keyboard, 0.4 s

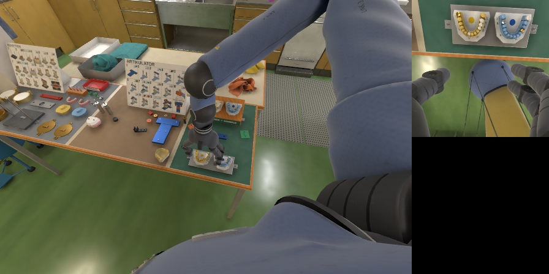R -13 603 364, -2 100 0, 97 2 -24, 94, tips 0 -60 177, 15 57 178, -15 57 178. Base. Head -20 52. Camera 784, 0 79 61, 100 0 0

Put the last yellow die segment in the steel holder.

> a1 r15 s5
